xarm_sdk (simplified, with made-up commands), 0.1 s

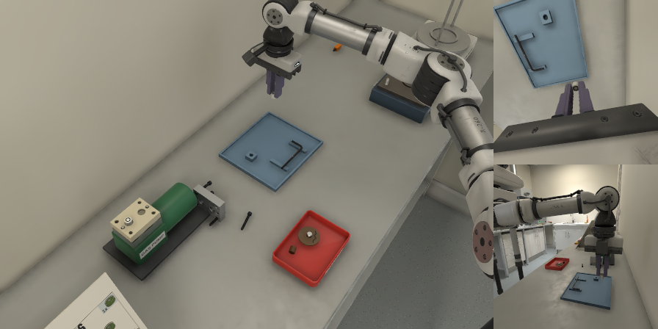R 819 -264 119, -1 0 -100, 100 -7 -1, 12. Base. Camera 379 533 866, 36 -55 -75, -82 -57 3
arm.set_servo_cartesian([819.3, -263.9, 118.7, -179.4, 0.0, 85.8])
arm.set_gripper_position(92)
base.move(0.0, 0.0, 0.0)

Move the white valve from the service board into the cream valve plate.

arm.set_servo_cartesian([821.1, -226.2, 154.9, -179.2, 0.0, 85.8])
arm.set_gripper_position(3)
